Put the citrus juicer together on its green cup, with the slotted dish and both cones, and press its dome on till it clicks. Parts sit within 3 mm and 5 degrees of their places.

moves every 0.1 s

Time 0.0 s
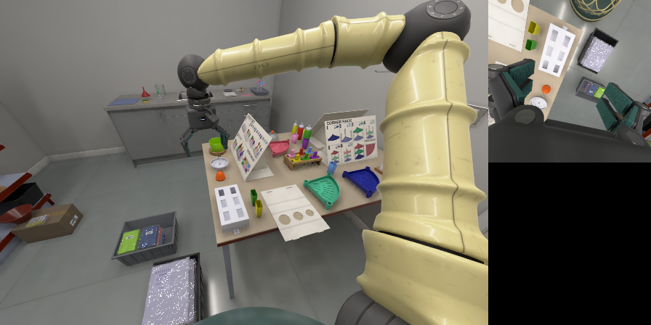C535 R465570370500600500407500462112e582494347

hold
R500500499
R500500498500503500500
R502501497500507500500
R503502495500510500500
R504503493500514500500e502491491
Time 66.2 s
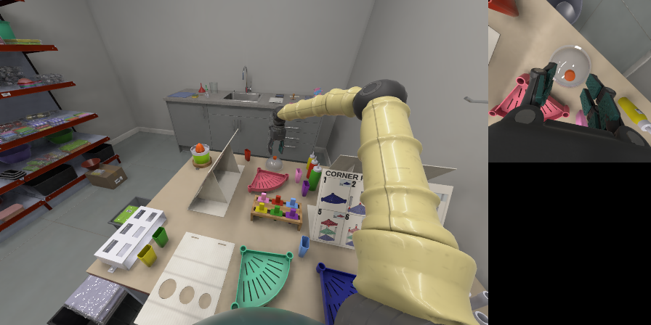C535 R546631469500600500599500515055e590528365

hold
hold
R500510498
R501521497
R501524498
R500520499
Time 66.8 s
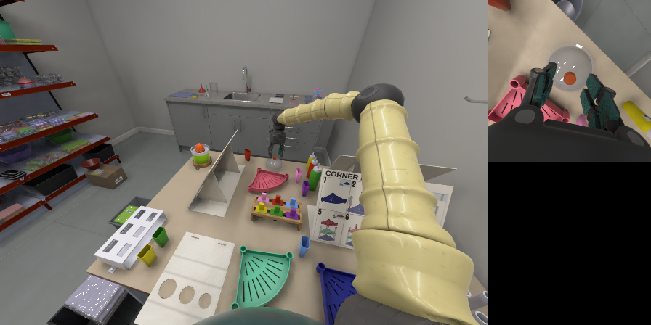C535 R547637468500600500599500515055e590531367

R499512499
R499506499
R500502500
hold
hold
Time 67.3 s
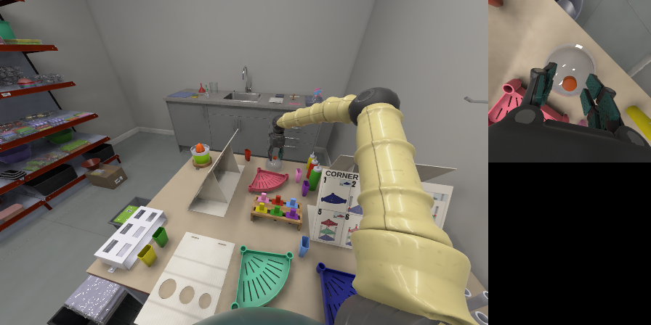C535 R547642468500600500599500515055e590533368

R499499499500500500460
R499499499500500500460
R499499499500500500460
R500499500500500500466
hold
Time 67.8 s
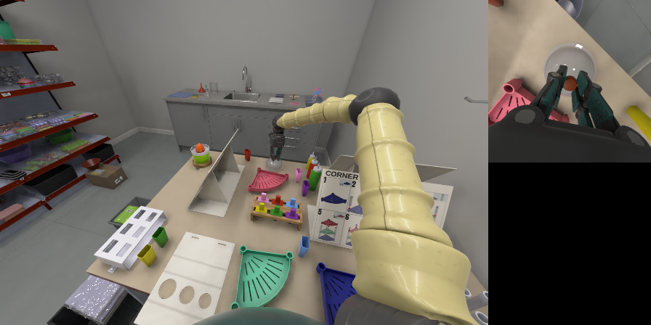C535 R547642468500600500599500515020e590533368

hold
R499499499
hold
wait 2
R500483499
R500465499e500482494
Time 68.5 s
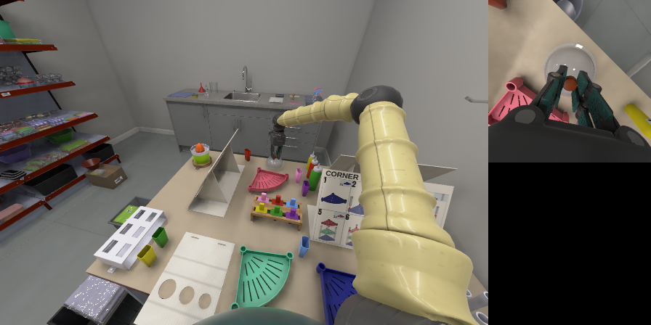C535 R547637468499600500599501515020e590532366

R499452499
R497447499
R496446500
R494446500
R490446500
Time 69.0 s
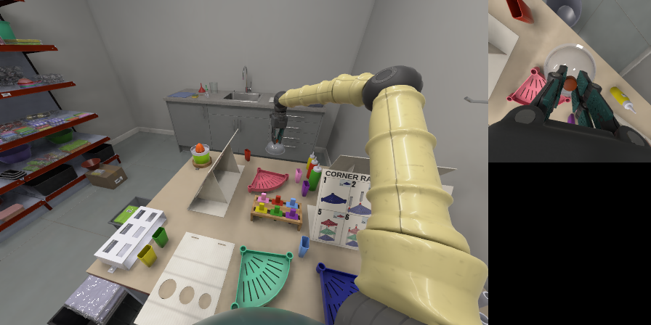C535 R545609468499600500599501515020e591520361

R487445501
R485446502500500499500e484480495
R483448502e481481496
R481449502e480484497
R481451502e480486498
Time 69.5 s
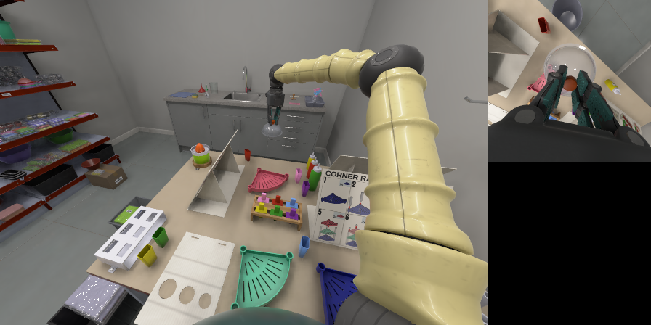C535 R536580470500600500599500515020e583510359

R482455502
R485461501
R488470501
R491477501
R495487500
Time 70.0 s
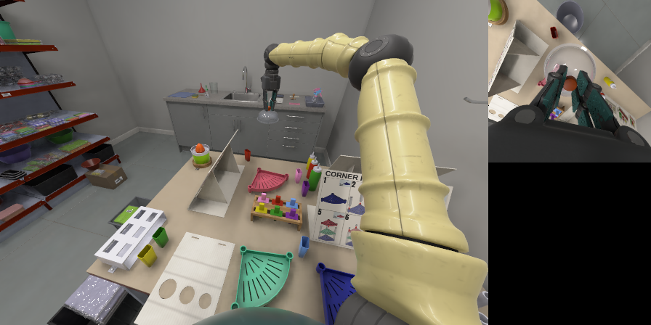C535 R529562470500600500599500515020e574506358

hold
hold
hold
B500500504
B500500515
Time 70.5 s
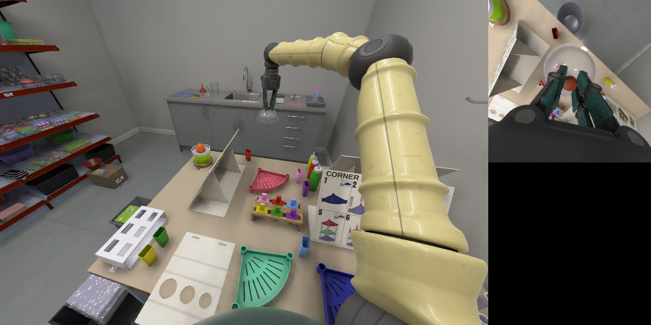C535 R530562470500600500599500515020e575505358

B500500531
R495500500 B500500546
R494499500 B500500557
B500500564
R498499499 B500500567
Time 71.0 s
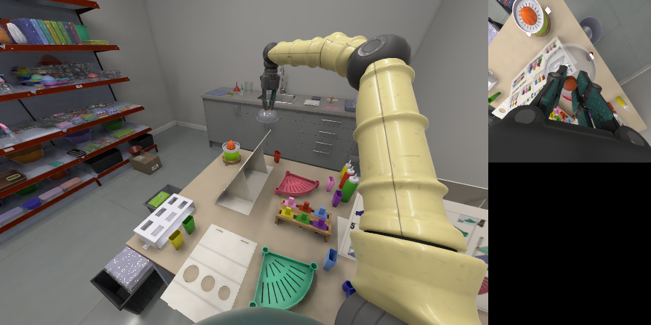C535 R529562470500600500599500515020e577506356

B500500565
B500500559
R501499499 B500500549
B500500535
R503498499 B500500520
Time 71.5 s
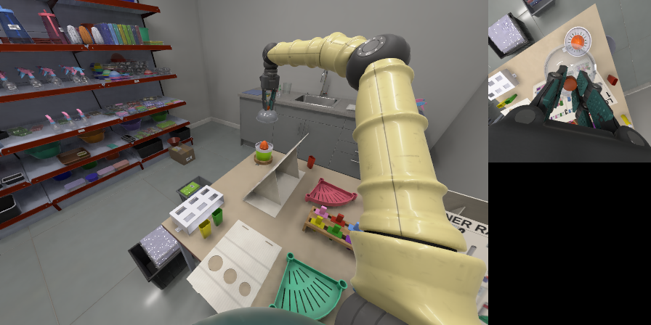C535 R529562471501600500599499515020e574506358

R503499499
R503499499
hold
R499499499
hold
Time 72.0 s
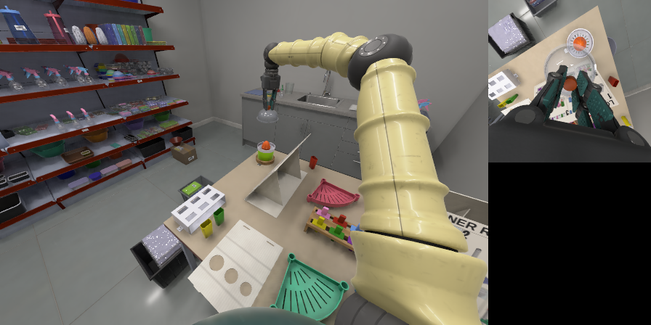C535 R529562470500600500599500515020e574506358

hold
hold
hold
hold
hold
R501512505
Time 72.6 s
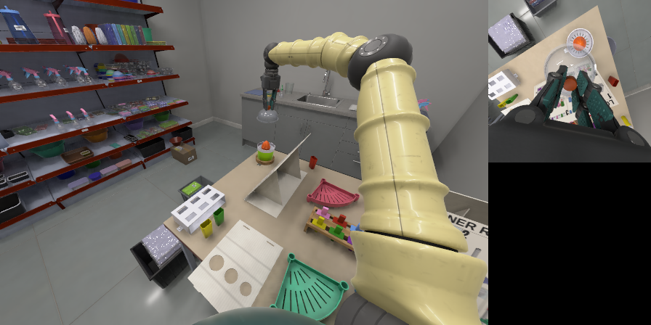C535 R529562470500600500599500515020e574505358

R502525512
R503536518
R504541521
R504543520
R503543520
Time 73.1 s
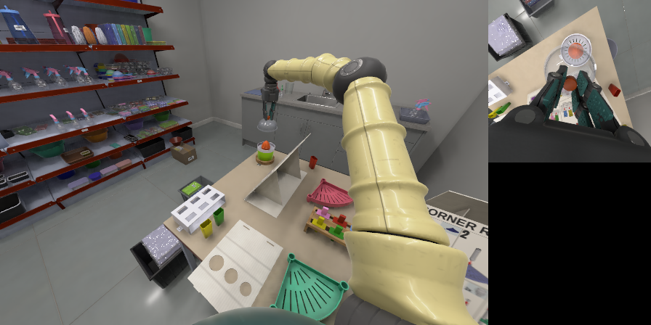C535 R531582480500600499599500515020e570518366

R503543518
R503543516
R503539513
R502534509e494518508
R500528505
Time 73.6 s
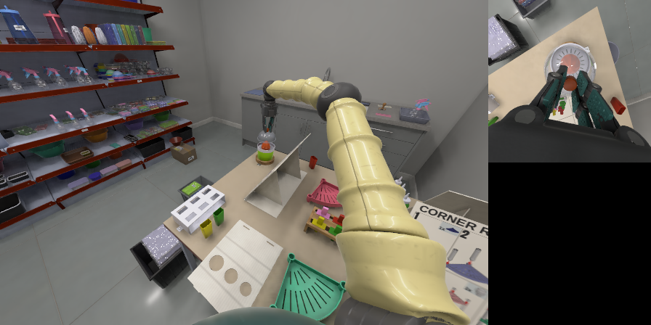C535 R533604488500600499599500515020e566532373

R499521501
R500513500
R500506499
R499502499
R499500499
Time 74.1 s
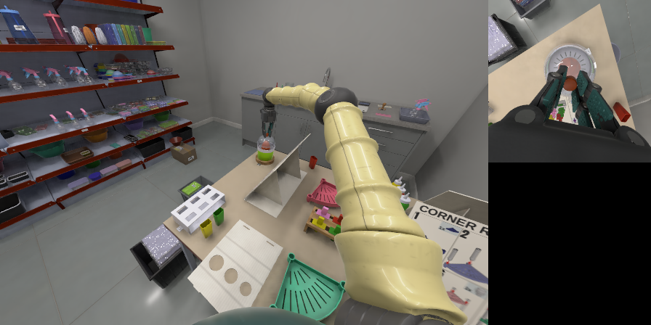C535 R533611489500600500599500515020e566535374

hold
R500500500
hold
hold
hold
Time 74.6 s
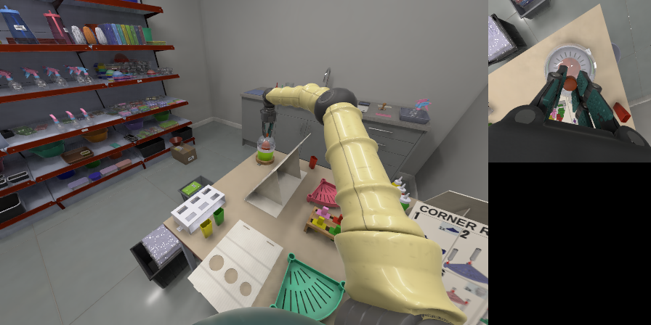C535 R533612489500600500599500515020e566535374

hold
R499498499
hold
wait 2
R500500498
R500502497
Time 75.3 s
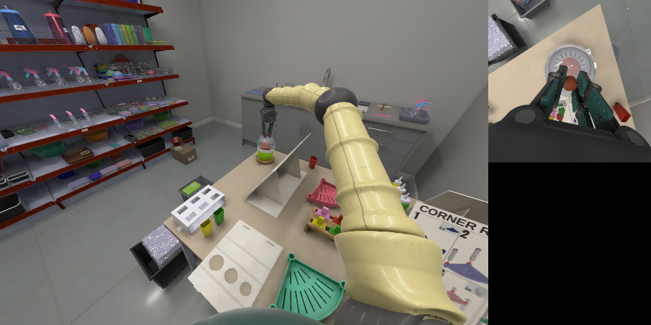C535 R533612488500600500599500515020e566535374

R501503497
R500504498
R499504499
R499505499
R500505499
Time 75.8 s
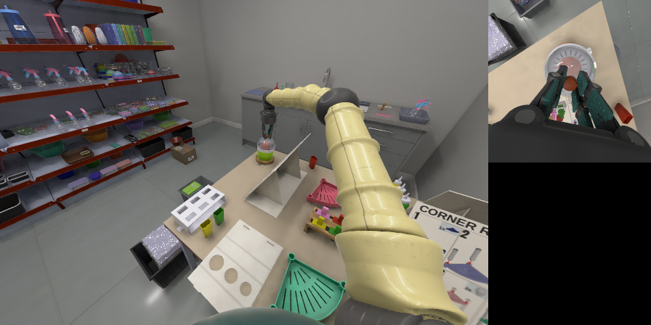C535 R533614488500600500599500515020e567535374

R500505499
R499505499
R499505499
R499505499
R499508500
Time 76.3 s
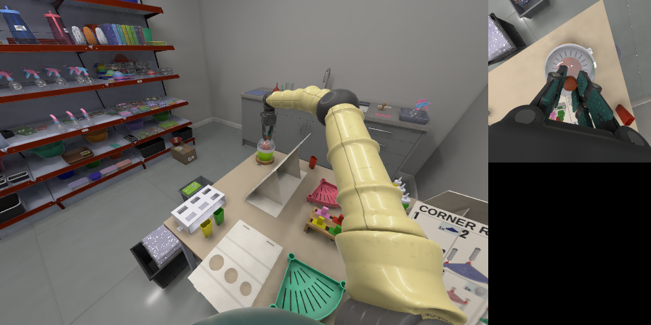C535 R534616488500600500599500515020e568536375

R499510500
R499512500
R499514499
R499517499
R500502501499500500500
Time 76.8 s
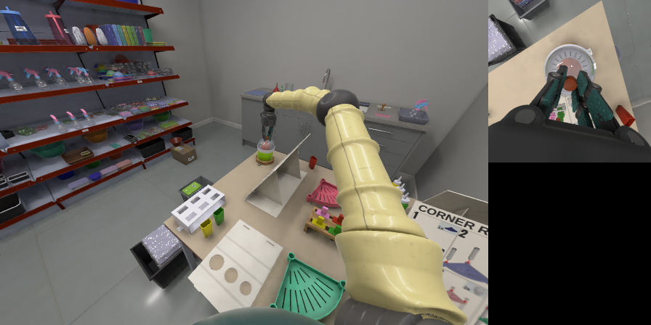C535 R533617489500600502599500515020e568536375

R499502500
R499502500
hold
hold
hold
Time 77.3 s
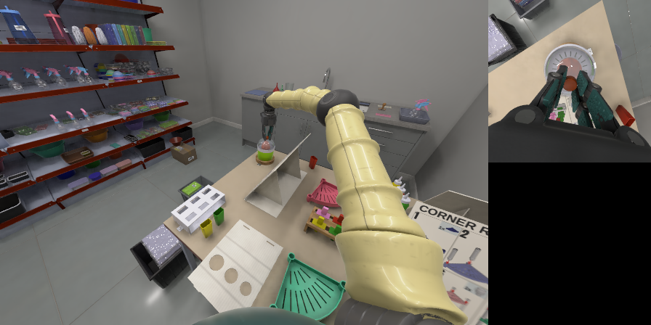C535 R533616488500600501599500515020e568536374

R499499499
R499497499
R499497499
hold
hold
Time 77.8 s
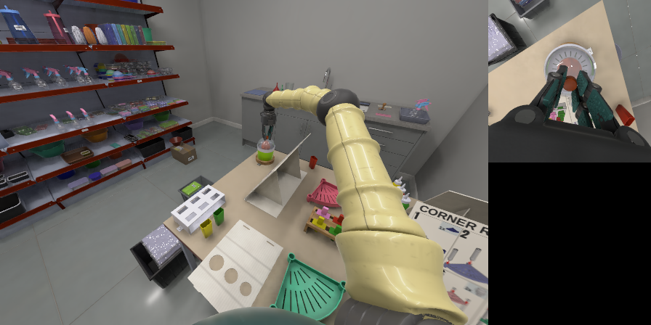C535 R533616488500600500599500515020e568536374

hold
R500501499
R500502499
hold
R499501500500500499526
hold
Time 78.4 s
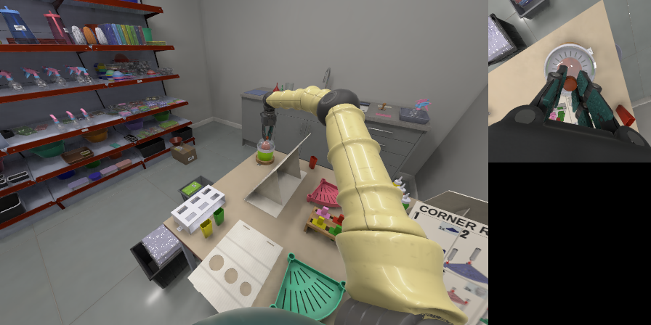C535 R533616488500600500599500515021e568536374

hold
R500499499500500500500
hold
hold
hold
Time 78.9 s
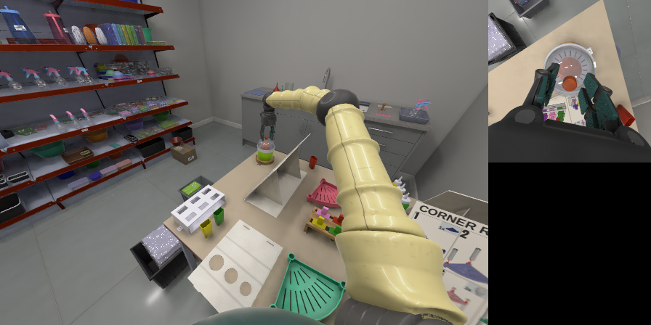C535 R533617488500600500599500515046e568536374

R499487500
R499473499
R499462495
R500459489
R501463480
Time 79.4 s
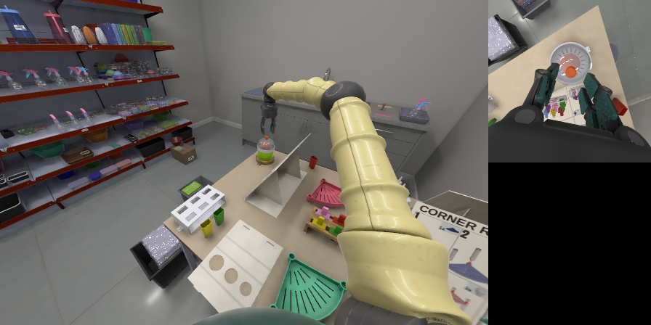C535 R533602486500600501599500515046e570529371

R501471472
R502480469e524471481
R501487470e521475482
R500493475
R501496480
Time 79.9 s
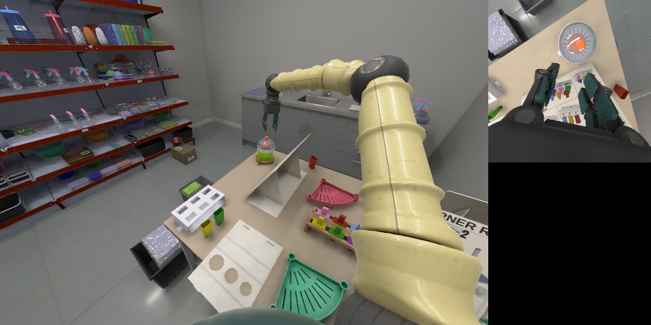C535 R534592471500600501599499515046e582514362

R501498489
hold
R499500500
hold
hold
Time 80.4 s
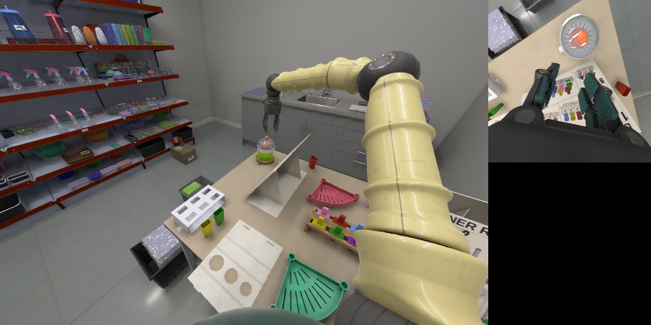C535 R534592468500600500599500515046e584513360

hold
hold
hold
hold
R499499499
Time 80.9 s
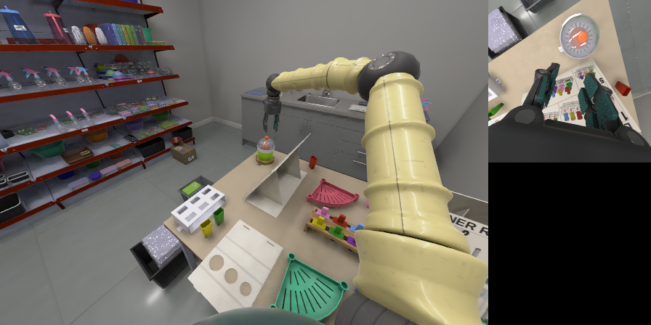C535 R534592468500600500599500515046e584513360

hold
hold
hold
hold
hold
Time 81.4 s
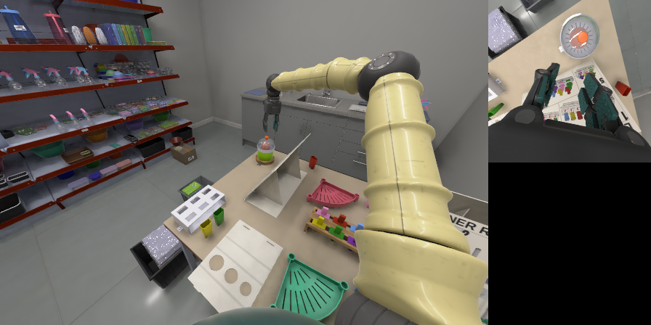C535 R534592468500600500599500515046e584513360

done
